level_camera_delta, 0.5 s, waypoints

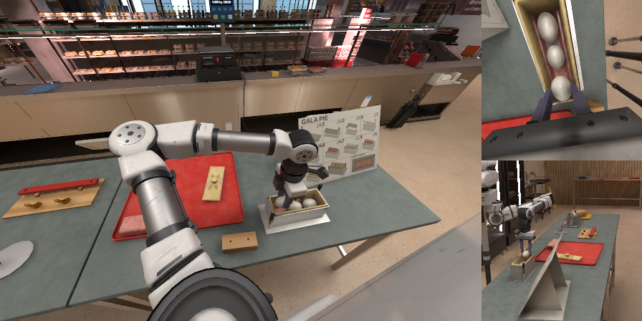R 144 463 302, 0 100 0, 19 0 -98, 35. Base. Camera 1438, 0 69 73, 100 0 0

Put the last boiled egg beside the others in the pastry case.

R499510500500500500499 B500500500
